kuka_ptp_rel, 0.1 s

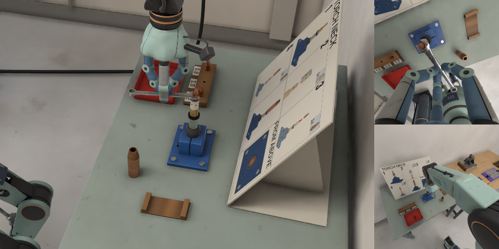R joints 11 17 91 -3 61 141, 481 -116 156, 1 -7 -100, -87 -49 3, 4, tips 0 -4 145, 16 10 148, -5 4 145. Torso joints 224. Camera 525 -1018 907, 0 73 -68, 100 3 4

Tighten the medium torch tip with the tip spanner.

PTP_REL {A1 0.19, A2 0.09, A3 -0.01, A4 -0.09, A5 -0.12, A6 -1.24}
GRIP(23.2)
